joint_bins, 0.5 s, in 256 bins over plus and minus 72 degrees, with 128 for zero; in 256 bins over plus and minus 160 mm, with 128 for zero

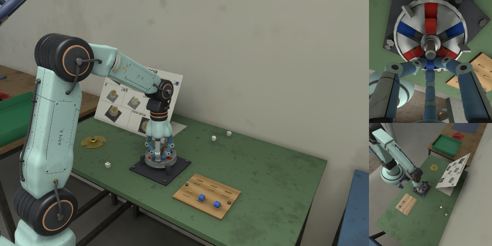R joints 10 2 111 -2 60 84, 369 -76 910, -9 -5 -100, -4 -100 5, 15, tips 0 -16 146, 14 8 146, -13 7 146. Torso joints 126. Base. Camera -375 -585 1523, 78 43 -47, 49 -87 2

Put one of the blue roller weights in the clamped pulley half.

128 128 128 128 128 128 38 128 123 129 133 132 130 125 130 128 128 128 128 128
